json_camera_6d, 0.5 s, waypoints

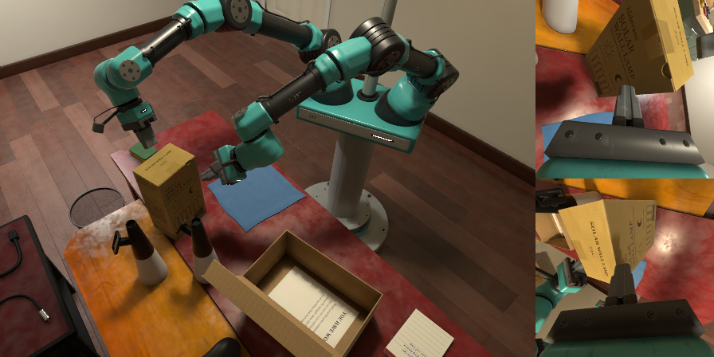R -325 -100 1009, 35 85 40, -75 0 66, 0. L -166 -6 1013, -83 38 40, -34 -92 18, 0. Camera 934, -1 -68 -73
{"right": {"position": [-0.325, -0.100, 1.009], "rotation": [-0.557, 0.530, -0.640, -0.753, 0.002, 0.658], "gripper": 0.000}, "left": {"position": [-0.166, -0.006, 1.013], "rotation": [-0.443, -0.013, -0.896, -0.339, -0.923, 0.181], "gripper": 0.000}}

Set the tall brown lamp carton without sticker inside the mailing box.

{"right": {"position": [-0.335, -0.069, 1.056], "rotation": [-0.563, 0.488, -0.667, -0.675, 0.195, 0.712], "gripper": 0.000}, "left": {"position": [-0.170, -0.005, 1.012], "rotation": [-0.417, -0.068, -0.906, -0.350, -0.908, 0.229], "gripper": 0.000}}
